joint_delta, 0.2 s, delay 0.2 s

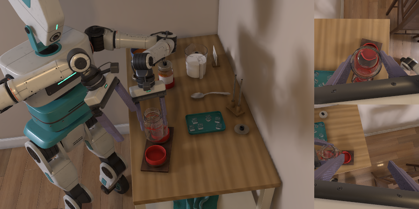R joints 127 26 -97 91 -73 80 -140, 518 -51 372, 38 18 -90, 43 -91 0, 128. L joints 81 38 -66 111 -100 95 -146, 476 112 201, 25 -18 -95, -57 -82 0, 79. Torso joints 351. Base. Camera 1151 -548 1163, -52 53 -67, 76 64 -8

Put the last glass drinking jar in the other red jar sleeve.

R500501500501500500500500 L446483463476443432443490 B500500500
